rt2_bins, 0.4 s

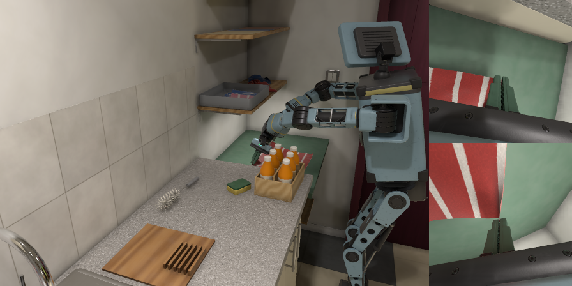R 623 -317 871, 34 -47 -81, 94 18 29, 1. L 628 82 873, 35 30 -89, 94 -10 33, 2. Base. Camera 96 1740 1659, 39 -85 -36, -91 -41 -2

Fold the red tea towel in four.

0 109 128 145 129 143 120 252 108 128 145 127 145 132 255 128 128 128
